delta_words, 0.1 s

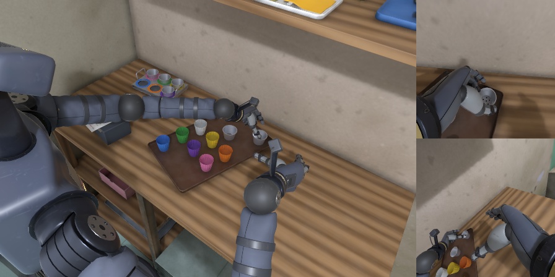R 207 596 517, -12 47 88, 99 14 6, 96, tips 15 -12 123, 21 106 124, 4 106 125, -13 107 122, -28 104 102. L 228 783 828, 59 79 -17, -27 0 -96, 44, tips 15 -6 125, 15 -87 126, 6 -43 74, -10 -40 66, -22 -39 59. Base. Camera 863, 2 71 70, 100 -3 0

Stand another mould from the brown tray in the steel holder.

R right 0 L down 20 away 1t500499500i500500500m500500500r500500500l500500499 B500500500
